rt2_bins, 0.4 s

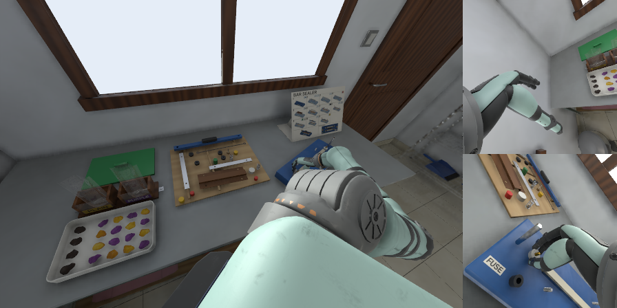R 79 -639 866, 0 1 -100, 99 -17 0, 15, tips 12 24 105, 20 52 106, 6 52 105. L 385 328 1345, 0 0 -100, -100 0 0, 81, tips 13 10 103, 18 -89 104, 3 -90 105. Base. Head -52 44. Camera 68 -65 1449, 41 -57 -72, -79 -62 4

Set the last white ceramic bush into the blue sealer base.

0 128 128 126 128 128 128 255 128 126 128 128 129 128 128 128 128 128 128 128 128 128 128 0 128 128 128 128 128 128 128 128 128 128 128 128 128 128
